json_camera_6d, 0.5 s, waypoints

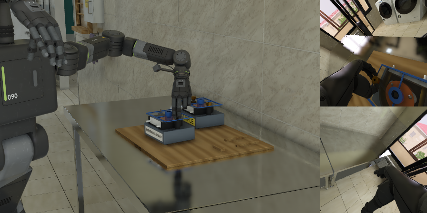R -270 -114 1198, 2 97 24, 77 14 -63, 96, tips 15 -12 123, 21 106 124, 4 106 125, -13 107 122, -28 104 102. L 68 31 1974, 3 97 24, 9 -24 97, 18, tips 14 -31 123, 24 -65 125, 6 -63 125, -10 -43 56, -22 -41 51. Camera 616, -2 -97 -23
{"right": {"position": [-0.270, -0.114, 1.198], "rotation": [0.641, -0.193, 0.743, 0.768, 0.136, -0.626], "gripper": 0.096, "thumb": [0.015, -0.012, 0.123], "index": [0.021, 0.106, 0.124], "middle": [0.004, 0.106, 0.125], "ring": [-0.013, 0.107, 0.122], "little": [-0.028, 0.104, 0.102]}, "left": {"position": [0.068, 0.031, 1.974], "rotation": [-0.995, 0.002, 0.098, 0.095, -0.238, 0.967], "gripper": 0.018, "thumb": [0.014, -0.031, 0.123], "index": [0.024, -0.065, 0.125], "middle": [0.006, -0.063, 0.125], "ring": [-0.010, -0.043, 0.056], "little": [-0.022, -0.041, 0.051]}}

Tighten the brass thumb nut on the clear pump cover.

{"right": {"position": [-0.270, -0.114, 1.198], "rotation": [0.640, -0.194, 0.743, 0.768, 0.135, -0.626], "gripper": 0.096, "thumb": [0.015, -0.012, 0.123], "index": [0.021, 0.106, 0.124], "middle": [0.004, 0.106, 0.125], "ring": [-0.013, 0.107, 0.122], "little": [-0.028, 0.104, 0.102]}, "left": {"position": [0.069, 0.031, 1.973], "rotation": [-0.423, -0.201, 0.884, 0.906, -0.125, 0.405], "gripper": 0.003, "thumb": [0.016, -0.041, 0.121], "index": [0.022, -0.058, 0.123], "middle": [0.006, -0.056, 0.122], "ring": [-0.010, -0.043, 0.056], "little": [-0.021, -0.041, 0.051]}}
